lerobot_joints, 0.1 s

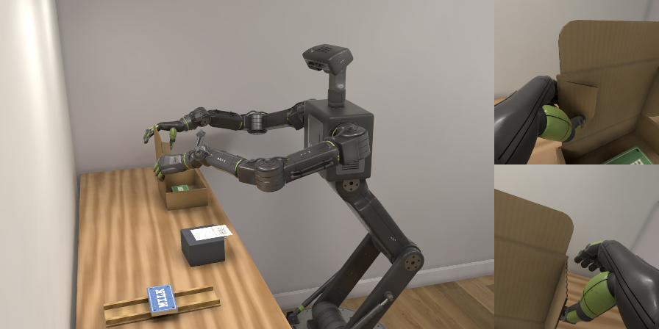R joints 55 56 -44 93 45 -38 47, 659 -306 182, 54 32 -78, 84 -14 53, 78, tips 14 0 124, 21 93 125, 4 93 125, -12 93 122, -28 95 107. L joints 79 16 -83 76 40 -33 88, 646 -102 140, 18 -68 -71, -96 3 -28, 0, tips 17 -44 122, 21 -61 125, 3 -57 125, -12 -53 122, -27 -56 109. Torso joints 415. Base. Camera 766 1897 840, -20 -93 -32, -98 22 -2
{"right_j1.pos": 55.4, "right_j2.pos": 56.0, "right_j3.pos": -43.9, "right_j4.pos": 92.8, "right_j5.pos": 45.5, "right_j6.pos": -37.7, "right_j7.pos": 47.3, "right_grip.pos": 81, "right_thumb_x.pos": 14.3, "right_thumb_y.pos": -0.1, "right_thumb_z.pos": 124.4, "right_index_x.pos": 21.4, "right_index_y.pos": 92.8, "right_index_z.pos": 125.1, "right_middle_x.pos": 4.3, "right_middle_y.pos": 92.6, "right_middle_z.pos": 125.2, "right_ring_x.pos": -12.4, "right_ring_y.pos": 93.1, "right_ring_z.pos": 121.9, "right_little_x.pos": -27.7, "right_little_y.pos": 94.8, "right_little_z.pos": 107.0, "left_j1.pos": 79.0, "left_j2.pos": 16.0, "left_j3.pos": -82.6, "left_j4.pos": 76.1, "left_j5.pos": 40.3, "left_j6.pos": -32.7, "left_j7.pos": 87.6, "left_grip.pos": 0, "left_thumb_x.pos": 17.4, "left_thumb_y.pos": -43.5, "left_thumb_z.pos": 121.8, "left_index_x.pos": 21.0, "left_index_y.pos": -61.3, "left_index_z.pos": 124.9, "left_middle_x.pos": 3.1, "left_middle_y.pos": -56.6, "left_middle_z.pos": 125.0, "left_ring_x.pos": -12.3, "left_ring_y.pos": -53.1, "left_ring_z.pos": 121.6, "left_little_x.pos": -27.2, "left_little_y.pos": -55.7, "left_little_z.pos": 109.1, "t1.pos": 415.5, "forward.pos": 0.0, "left.pos": 0.0, "turn_left.pos": 0.0}

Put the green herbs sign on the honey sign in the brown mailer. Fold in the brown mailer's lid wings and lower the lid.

{"right_j1.pos": 57.9, "right_j2.pos": 55.1, "right_j3.pos": -45.1, "right_j4.pos": 91.7, "right_j5.pos": 50.7, "right_j6.pos": -41.0, "right_j7.pos": 45.4, "right_grip.pos": 80, "right_thumb_x.pos": 21.2, "right_thumb_y.pos": 1.4, "right_thumb_z.pos": 125.1, "right_index_x.pos": 21.4, "right_index_y.pos": 92.6, "right_index_z.pos": 125.2, "right_middle_x.pos": 4.3, "right_middle_y.pos": 92.5, "right_middle_z.pos": 125.2, "right_ring_x.pos": -12.4, "right_ring_y.pos": 93.9, "right_ring_z.pos": 121.9, "right_little_x.pos": -27.4, "right_little_y.pos": 95.5, "right_little_z.pos": 106.8, "left_j1.pos": 78.4, "left_j2.pos": 15.6, "left_j3.pos": -83.0, "left_j4.pos": 75.7, "left_j5.pos": 40.3, "left_j6.pos": -33.0, "left_j7.pos": 87.7, "left_grip.pos": 0, "left_thumb_x.pos": 18.8, "left_thumb_y.pos": -68.1, "left_thumb_z.pos": 108.5, "left_index_x.pos": 20.1, "left_index_y.pos": -44.8, "left_index_z.pos": 118.7, "left_middle_x.pos": 4.2, "left_middle_y.pos": -46.1, "left_middle_z.pos": 120.2, "left_ring_x.pos": -11.7, "left_ring_y.pos": -48.9, "left_ring_z.pos": 119.8, "left_little_x.pos": -27.3, "left_little_y.pos": -55.6, "left_little_z.pos": 109.1, "t1.pos": 415.3, "forward.pos": 0.0, "left.pos": 0.1, "turn_left.pos": 0.0}
